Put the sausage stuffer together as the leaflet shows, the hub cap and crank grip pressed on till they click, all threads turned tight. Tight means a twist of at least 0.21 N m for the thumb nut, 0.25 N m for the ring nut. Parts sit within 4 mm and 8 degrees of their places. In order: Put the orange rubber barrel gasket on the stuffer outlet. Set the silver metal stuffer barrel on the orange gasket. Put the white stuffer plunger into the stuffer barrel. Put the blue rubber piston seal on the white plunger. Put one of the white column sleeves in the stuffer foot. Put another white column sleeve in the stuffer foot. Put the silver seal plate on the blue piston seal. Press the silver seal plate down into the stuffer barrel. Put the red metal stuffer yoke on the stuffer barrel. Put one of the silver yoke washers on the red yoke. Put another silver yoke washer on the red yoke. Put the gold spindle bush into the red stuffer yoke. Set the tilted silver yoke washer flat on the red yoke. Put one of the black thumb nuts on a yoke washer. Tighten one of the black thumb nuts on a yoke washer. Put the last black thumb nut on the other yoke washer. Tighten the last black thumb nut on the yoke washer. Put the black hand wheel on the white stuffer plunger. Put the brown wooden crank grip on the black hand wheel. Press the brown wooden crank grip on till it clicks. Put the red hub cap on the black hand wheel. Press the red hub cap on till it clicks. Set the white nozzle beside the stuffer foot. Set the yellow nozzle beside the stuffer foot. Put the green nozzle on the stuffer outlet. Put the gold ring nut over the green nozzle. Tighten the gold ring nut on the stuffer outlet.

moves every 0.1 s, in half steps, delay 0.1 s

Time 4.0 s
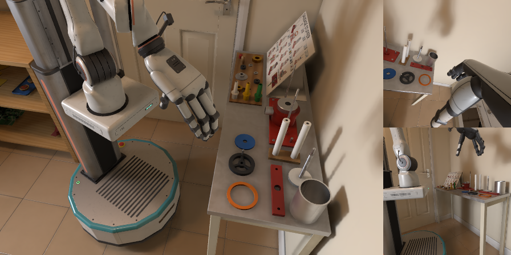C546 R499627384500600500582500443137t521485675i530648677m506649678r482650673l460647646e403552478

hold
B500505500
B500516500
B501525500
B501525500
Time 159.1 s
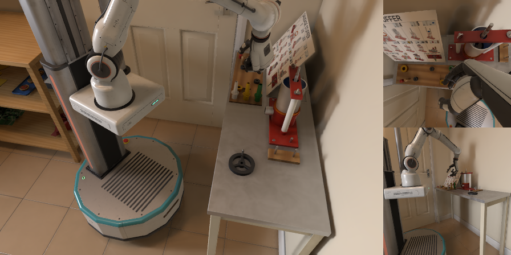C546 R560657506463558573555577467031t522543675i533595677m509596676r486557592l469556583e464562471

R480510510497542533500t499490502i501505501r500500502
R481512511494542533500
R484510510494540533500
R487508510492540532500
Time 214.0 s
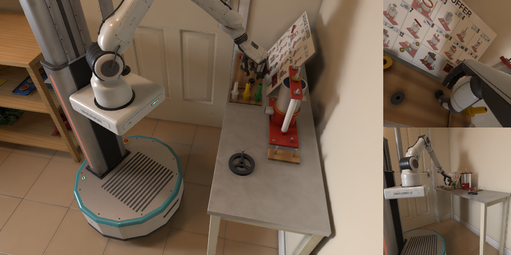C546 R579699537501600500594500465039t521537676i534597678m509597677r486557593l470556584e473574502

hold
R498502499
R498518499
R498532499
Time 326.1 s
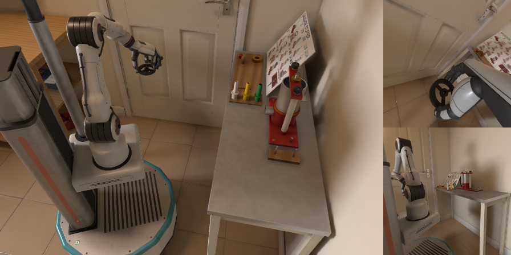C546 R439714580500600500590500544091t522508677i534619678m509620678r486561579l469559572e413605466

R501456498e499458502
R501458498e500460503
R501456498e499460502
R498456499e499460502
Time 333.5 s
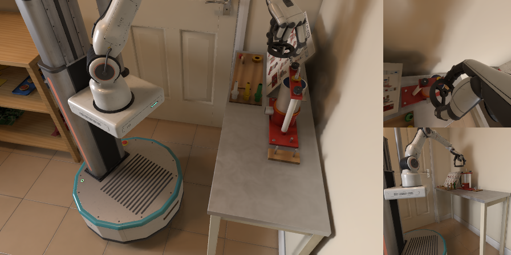C546 R590631480498600499558500418091t521508677i534619678m509620678r486561579l469559572e466565480

R557522438500508497500
R540530455500506497500
R520518478
hold
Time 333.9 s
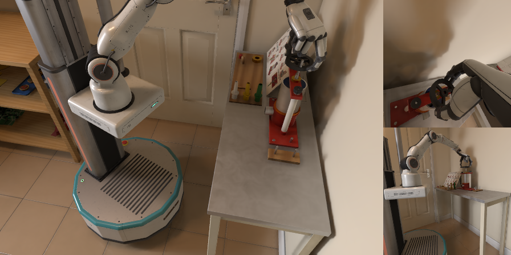C546 R603637466498600500551501414091t521508677i534619678m509620678r486561579l469559572e480575477

hold
hold
hold
hold
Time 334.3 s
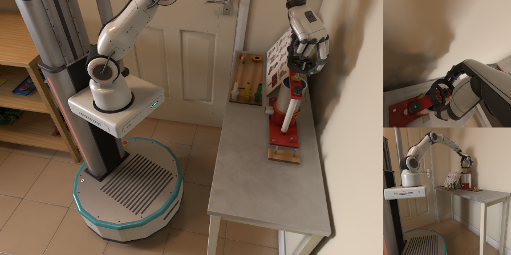C546 R604637466499600500551500414091t521508677i534619678m509620678r486561579l469559572e480574477

R496498499
R494498498
Rt502532497
hold
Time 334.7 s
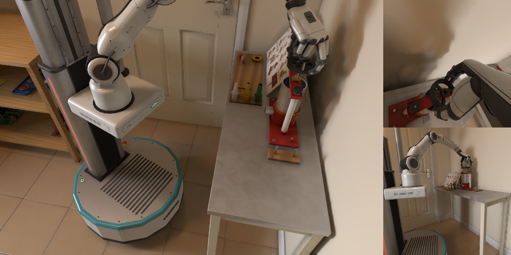C546 R603637465500600499551500414091t521508677i534619678m509620678r486561579l469559572e479574477

hold
R496496502502498497500
R494498501502498494500
R494506501502498494500
R497516500
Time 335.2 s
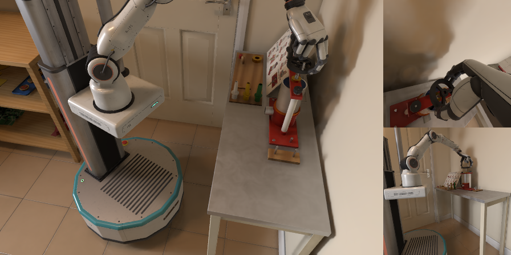C546 R603637466502600501552499415091t521508677i534619678m509620678r486561579l469559572e477572477

R497512500
hold
hold
hold
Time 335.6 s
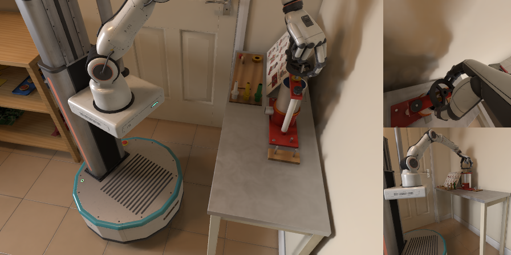C546 R603640466503600501553500415091t521508677i534619678m509620678r486561579l469559572e477572477

R496508499
R496520499
R498524499t503532498m499484497
R498520499t502524499i499488499m499488498
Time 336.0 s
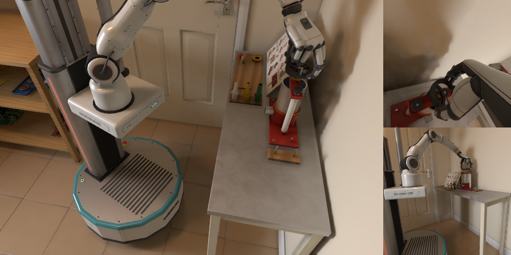C546 R603643466503600501553500415091t521508677i534619678m509620678r486561579l469559572e477572477

Rt501508500i500496500m500496500
Rt499500500i500501500m501501500
Rt499499500i500501500m501501500
R497496500t500499500i500502500m500502500
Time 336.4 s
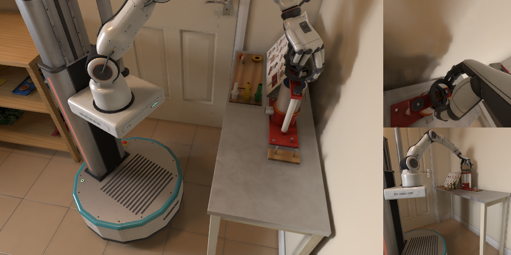C546 R603645466503600501553500415095t521506677i534621678m509622678r486561579l469559572e477572477

Rt500498500i500502500m500502500
Rt500495500i500507500m500507500r500499502l500499502
Rt500495500i500508500m500507500
Rt500499500r500497508l501497507
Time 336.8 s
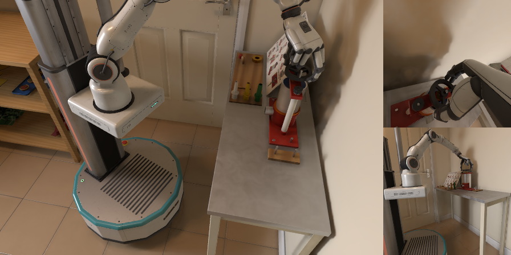C546 R603645466503600501553500415106t521501677i534628678m509628678r486560581l469558574e477572477

Rr500498506l501498504
Rl501497505
Rr500500503l501498504
hold
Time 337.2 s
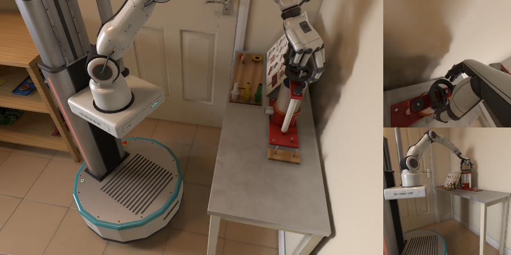C546 R603645466503600501553500415107t521502677i534630678m509630678r486558588l470554581e477572477

Rr500500503l501500503
Rr500500503
R496494499r500500503l500501502
R496470499
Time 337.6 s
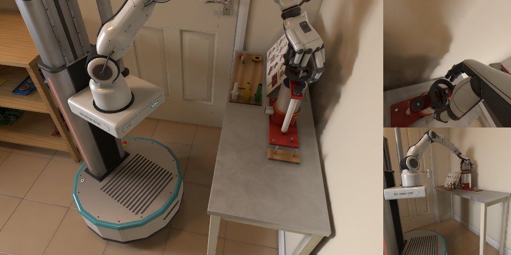C546 R603645466503600501553500415107t521502677i534630678m509630678r486558592l470555584e477572477

R496444502t500503500i500497500m500497500r500499502
R496436515500494500500t500509500i500491500m500492500
R495444532499488502500t500512500i500488500m500488500
R490464561499482502500t500512500i500488500m500488500
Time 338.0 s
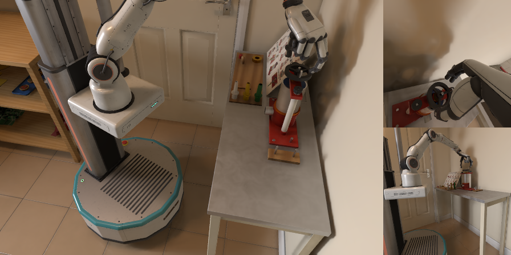C546 R603633469502600501556499417090t521511677i534621678m509622678r486557594l470555584e476571478

R483486586500476500500t500511500i500488500m500488500
R479508598500474500500t500510500i500488500m500488500
R478520599500476500500t500510500i500488500m500488500
R477532597500478500500t500509500i500488500m500488500
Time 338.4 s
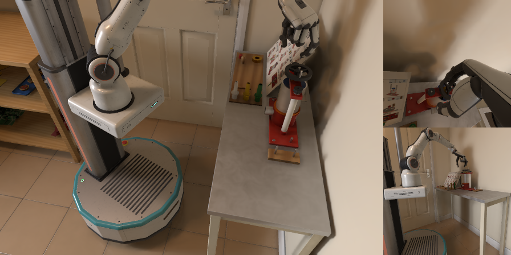C546 R599634489502600500570499429060t521524677i534606678m509606678r486557594l470555584e471568483

R474536591501478498500t500509500i500489500m500488500
R471544589503478500500t500510500i500495500m500495500
R472546587502480501500t500501500i500499500
R472550587502480501500t501510498i499493499m500494498r500501498l501501499
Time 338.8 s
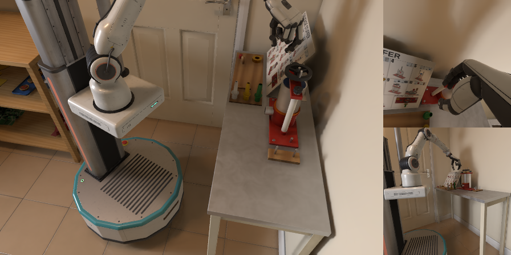C546 R594644509501600500581499441041t521534677i534596678m509596678r486557594l470555584e467566487

R472552585502482501500t500501500i500498500m500498500r500501500l501500500
R471552582501482498500t500503500
R473552583501482498500t500508498i500496499m500496499r500500499l500500499
R473554586502484501500t502522494i499489497m499489496r500500496l500500497
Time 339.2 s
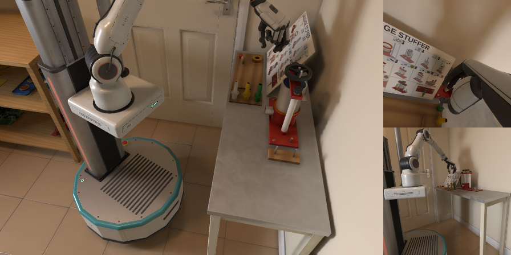C546 R588655528501600500588499453032t522540676i534592678m509593677r486558593l470555584e466567493

R474556584502486501500t500500501i499500500m499500500r500499500l500500501
R476554583503484500500t499491503i500506502m500506502r500500502
R476552583503486500500
R477552584502486501500
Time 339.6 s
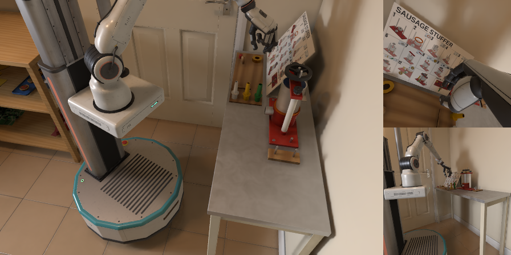C546 R583668547501600500593500463032t521540676i533593678m509593678r486557594l470555585e467571500

R478554587500486500500
R479552585501488498500
R477552584503488500500
R479552585503486500500
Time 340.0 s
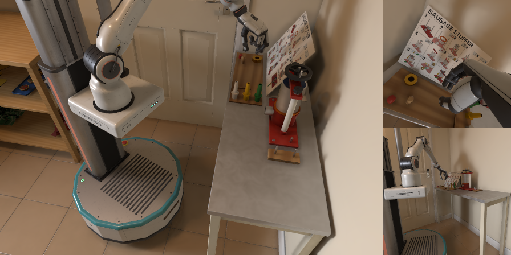C546 R578680566500600500596500472034t521539677i533593678m509594678r486557594l470555585e469578509

R480552581501486498500
R483548570501488498500
R487540556503490500500
R492520529
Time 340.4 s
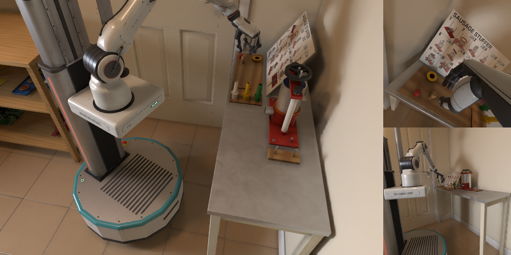C546 R574691582500600500598500481034t521539677i533593678m509594678r486557594l470555585e471585517

hold
hold
R501498496500500500500
hold
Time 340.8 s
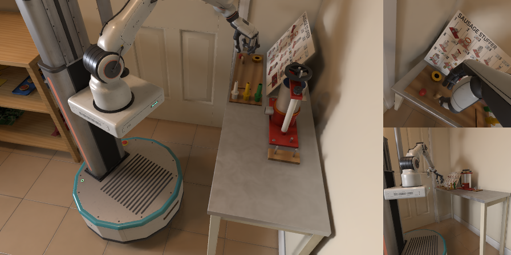C546 R574691583500600501598500482034t521539677i533593678m509594678r486557594l470555585e471586518

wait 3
R500498497
hold
R500498497
hold
hold
R500518500
R500538500
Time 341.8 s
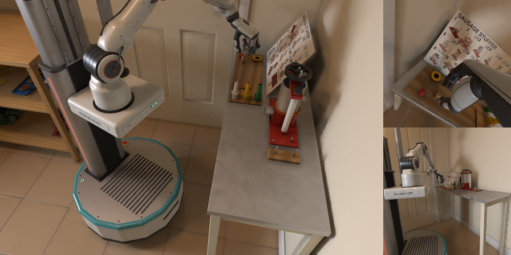C546 R574692583500600500598500482034t521539677i533593678m509594678r486557594l470555585e472587518

R500548500
R498542499
R498524499
hold
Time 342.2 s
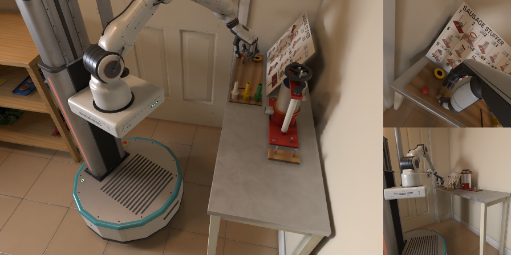C546 R574702583500600500598500482034t521539677i533593678m509594678r486557594l470555585e473590520

hold
Rt500504500i501496500m500498500
Rt500506500i501494500m500492500
Rt500506500i500494500m500494500
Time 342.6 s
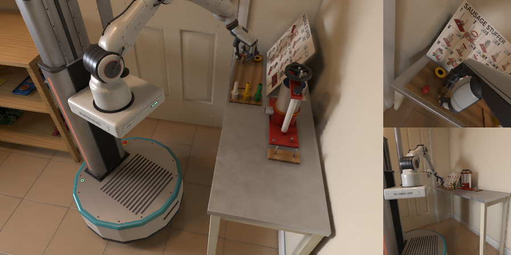C546 R574702583500600500598500482030t521541677i534591678m509592678r486557594l470555585e473590520

Rt500505500i500494500m500495500
Rt500504500m500496500
Rt500501500m500499500
Rt501507498i499496498m500497499r500500498l500500498
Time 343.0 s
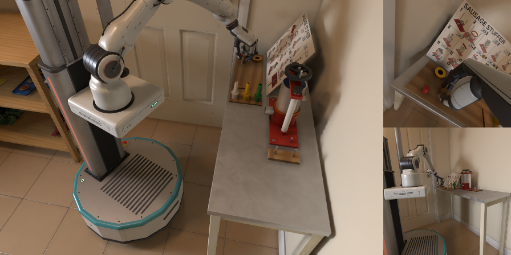C546 R574702583500600500598500482018t521546677i534585679m509586678r486557594l470555585e473590520

Rt501509497i499495498m500497498r500500496l501500496
Rt501506498m500498499r500500496l501501496
Rt501506498i499494498m500498499r500500496l501501496
R498496499t501508498i499493498m500497499r500500496l501501496
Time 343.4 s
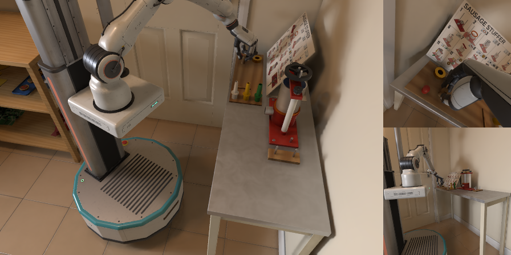C546 R574702583500600500598500482014t521549676i534585678m509583677r486557590l470556581e473590520

R498486499t502510498i498492498r499500496
R500474497t502511497i498492498m500497499r499501496l500501497
R500468497r500501496l500501497
R498472499t502510497r500501496l500501497
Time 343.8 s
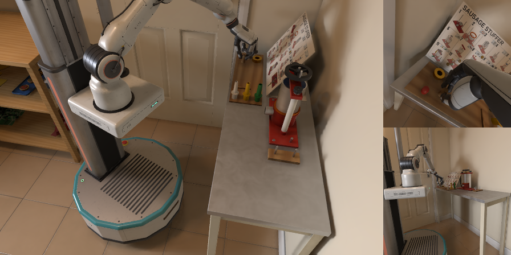C546 R575698583500600500598500482013t521549676i534585678m509582676r486558584l470557576e473588519

R498482499t502509498r500501497l500501497
Rt502508498m500498499r499502498
Rr499502498l500501498
Rt502508498i499493498m500499500
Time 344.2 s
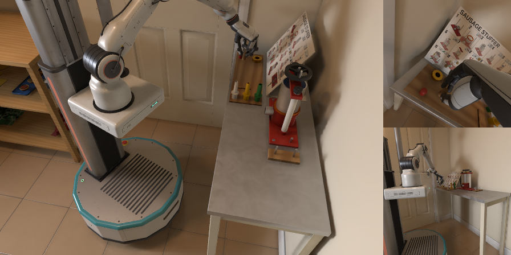C546 R574695583500600500598500482013t521549676i534584678m509582676r486559581l469559573e472588519

R499496494t502507498r500502499
R506482477t502506498
R512466453501502498500
R519452431501504498500
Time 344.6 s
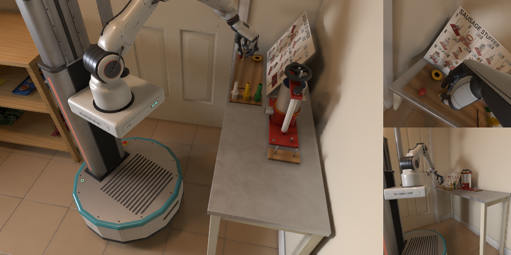C546 R576693579501600500598500482013t521549676i534584678m509582677r486561580l469559572e472584516

R522446418500506500500t502507498
R520444414502506501500t502508498
R518444412500506500500t502509498i498493498m500498499
R517440414500506500500t502511498i498492498m500497499
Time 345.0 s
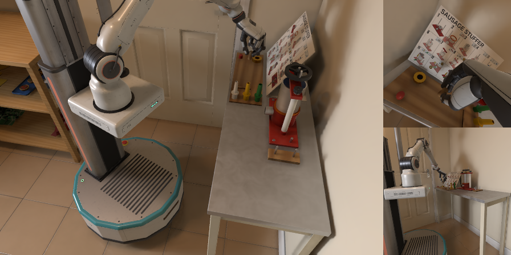C546 R580684564501600502598499478013t521548676i534584678m509582677r486561580l469559572e470577508

R514440417500506500500t503512497i498491497
R513436416498508499500t503511497
R508436415497508500500t502508498i499493498m500499499
R506434418498508499500t502506498i499494498
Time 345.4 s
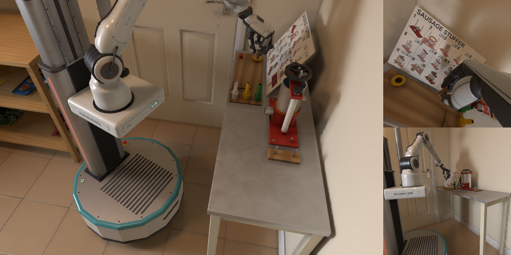C546 R584669544502600502596499473013t521549676i534584678m509581677r486561580l469559572e465568495

R504432417500508500500t502504499i499495498m500501500
R502430417500508500500r500500501l501500501
R500432419498508499500r500499501l501499502
R499434420498508499500t502508498i498493498m500498499
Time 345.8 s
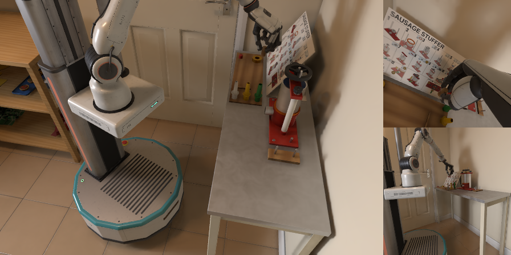C546 R585655526503600502594498467014t522548676i534584678m509583677r486561580l469559572e459562487

R500434416500510500500t502510497m500497499r499500499l501500500
R501438414500510500500i498492498l500501499
R504442414498510499500t502510497
R509446411498508499500r500501499
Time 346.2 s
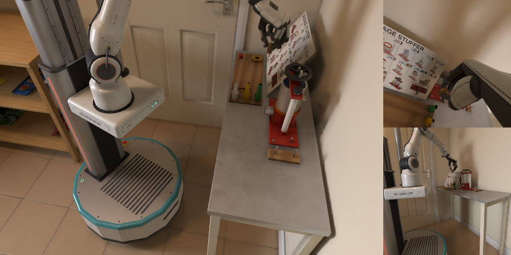C546 R586641508504600502592498461013t522549676i534584678m509582677r485561580l469559573e454558480

R512452407500508500500t502508498
R516460406500510500500t501507499i499493498m500499500
R521468405498510499500
R527474401498508499500t502509498
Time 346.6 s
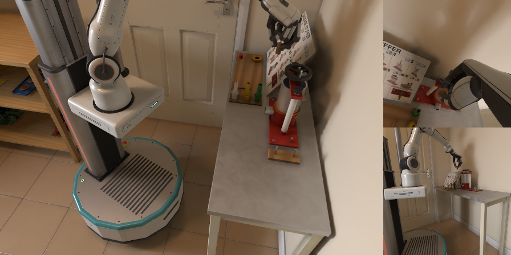C546 R589631487504600503589498455014t521548677i534584679m509582677r486561580l469559572e454558475

R528482403498508499500t502506498i499495498
R530486401498508499500t502504499m499500500l501500501
R530490407498508499500t501503499i499496499r500499502l501499502
R528498420500508497500m500501500r500498503l501499503
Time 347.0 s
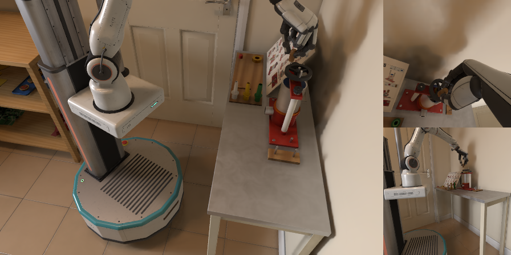C546 R596628466504600502586498450014t522548677i534584678m508582677r486561580l469559573e460560470

R521502440500508497500t501504499i499495499
R510502467
Rm500499500
hold
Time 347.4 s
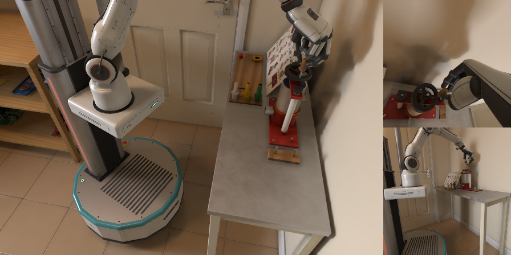C546 R601629455505600502584497446015t522548677i534584679m509583677r486559583l469558575e463562468

hold
hold
Rt501504499r500500501l501499501
Rt501503499m500501500
R496498502i499496498r500500502l501499502
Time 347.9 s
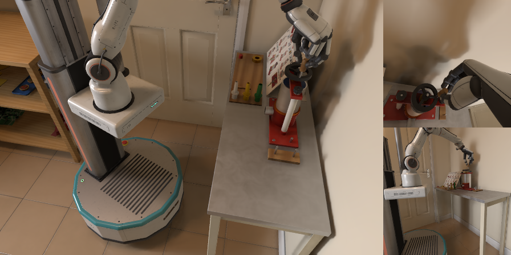C546 R601629455505600502584497446015t521547677i534584679m509583677r486559584l469557576e463562469

hold
Rt501506499m500499500
Rt502510498i499494499m500497499r500500499l500501499
Rt502514496i499492498m500495498r500501497l500501497
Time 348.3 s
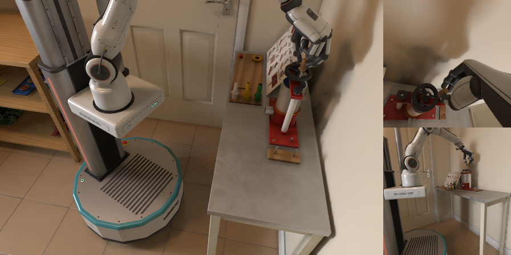C546 R600629456505600502584497446014t522548677i534584678m509582677r486559585l469557577e463562469

R497496500499502502500t502512496r500501496
R497494500499500504500t501509497m500497499r500501496l500501497
R497496500498500506500t501504499i499494498m500499500
Rt501503499m500500501r499500500l501500500
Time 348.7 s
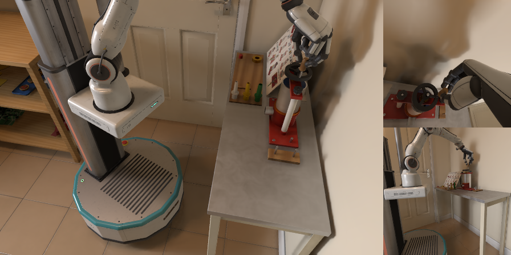C546 R600628456502600501584498446013t521549676i534584679m509581677r486560580l469559573e464562469

R497502500r500500502l501500502
R496512499i499495499r500499502l501499502
R496514499t501504500r500499502l501499502
R498506499r500499502
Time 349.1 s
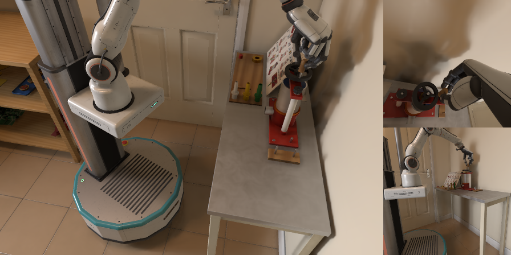C546 R600631456502600500584499446014t521547676i534583679m509582678r486559583l469558575e465563469

Rm500500499l501500502
Ri499496499r500500502
R496498499
R496504499t501503499i499497499r500499502l500499502
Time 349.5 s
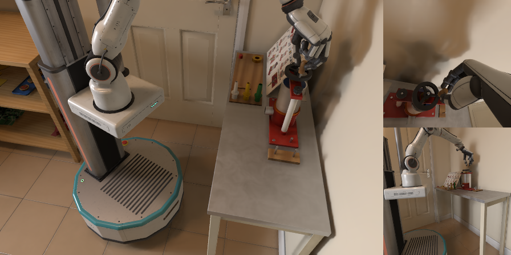C546 R600631456502600500584499446014t521547677i534583679m509582677r486559585l470558577e465563469

R496514499m500501500r500499502
R497520500r500499503l501499502
R497520500t501502499l501500502
R497512500t501501500i500499500r500500501l500500501
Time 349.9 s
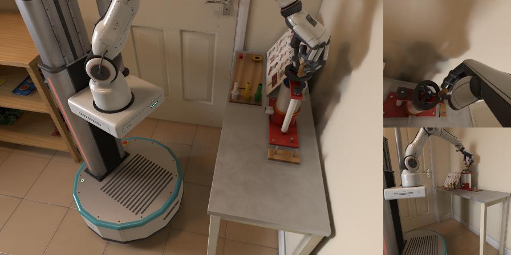C546 R600635456502600500584499446015t521547677i534583679m509583677r486558588l470556580e465563469

Rt500501500i501500500m500499500r500500498l499500499
Rt500499500i500501500m500501500
Rt500498500i500502500m500502500l500500499
Rt500497500i499503500m500503500
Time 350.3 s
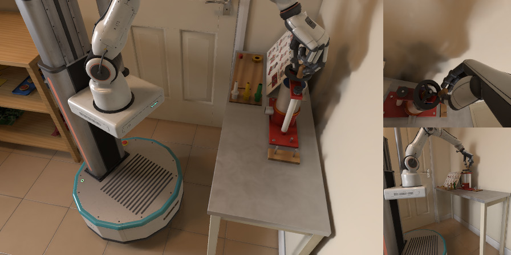C546 R600636456502600500584499446018t521545677i535585679m509584677r486558587l469556579e465563469

Rt500497500i500503500m500503500
Rt500496500i500506500m500505501r500500503l501500502
Rt500498500m500505501
Ri499503499r500499505l501500502
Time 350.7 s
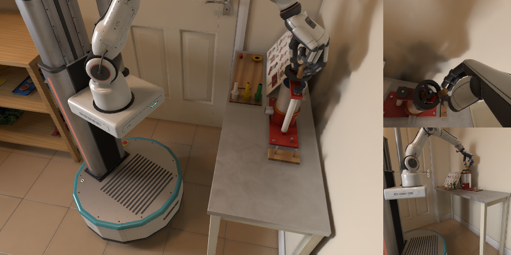C546 R600636456502600500584499446028t521541677i534591679m509590678r486558589l469556580e465563469

Rr500500503l500500502
Rr500500503l500500502
Rl500500502
Rl501500502
Rr500500501
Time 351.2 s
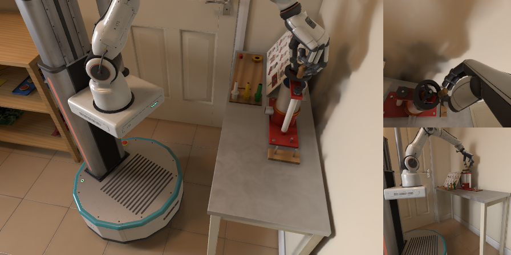C546 R600636456502600500584499446029t521541677i533591678m509591678r486557594l470555584e465563469

Rl501499501
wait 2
R497476498t501507500i500496500m500494500
R498454499
R504448501t500506500i500495500m500494500
R510460503t500506500i500495500m500494500
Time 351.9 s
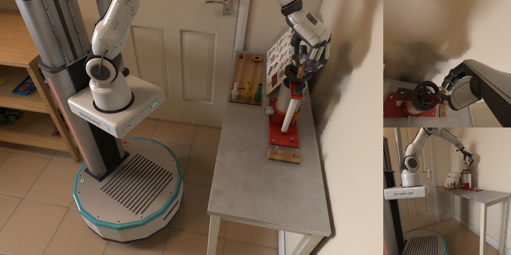C546 R601630456502600500584498445018t522547677i533588678m509585678r486557594l470555585e465563469

R513474503500502500500t500505500i500495500m500494500
R510486500502504501500t500506500i500495500m500494500
R498504499500504503500t500506500i500495500m500494500
R488518496499504502500t500506500i500495500m500494500
